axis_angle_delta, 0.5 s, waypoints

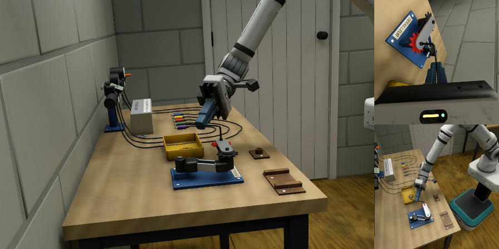R 729 -44 111, 70 53 -47, 36 30 88, 3. Camera 1099 828 352, -35 -91 -25, -93 37 -7

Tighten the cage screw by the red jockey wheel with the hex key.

position: -1.0 -0.4 0.0; rotation: 0.00 0.02 -1.00 12.6; gripper: 0.0
